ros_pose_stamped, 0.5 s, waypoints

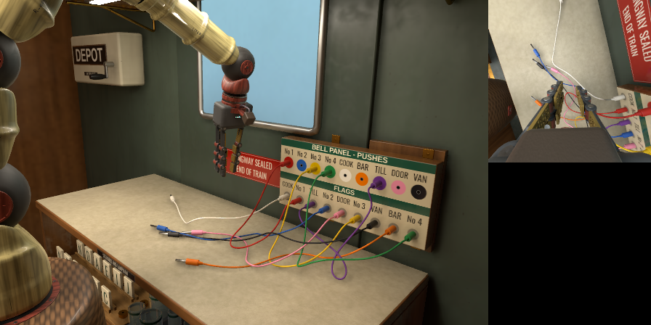R 557 210 215, -2 21 -98, 99 12 1, 28. Base. Camera 156 -710 486, 43 87 -25, 90 -44 1
pose: {position: {x: 0.5565, y: 0.2103, z: 0.2148}, orientation: {x: -0.661, y: -0.743, z: -0.071, w: 0.076}}
gripper: {position: 0.0279}
base: {forward: 0.0000, left: 0.0000, turn_left: 0.000}

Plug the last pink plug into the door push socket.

pose: {position: {x: 0.5185, y: 0.2385, z: 0.1586}, orientation: {x: -0.407, y: -0.908, z: -0.043, w: 0.093}}
